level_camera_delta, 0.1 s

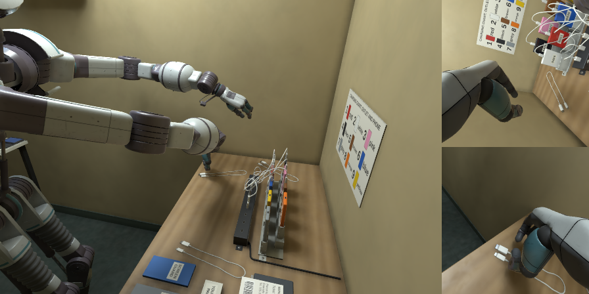R -63 675 1147, 0 100 0, -18 0 98, 8, tips 24 38 133, 26 79 135, 9 54 93. L 132 415 1229, 50 76 41, -76 17 63, 10, tips 21 -37 153, 23 -80 155, 9 -54 93. Base. Camera 718, 1 44 90, 100 -2 0

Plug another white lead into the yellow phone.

R489504497500499500501i500500500m500500500 L500500500500500500499t500500500i500500500m500500500 B500500500
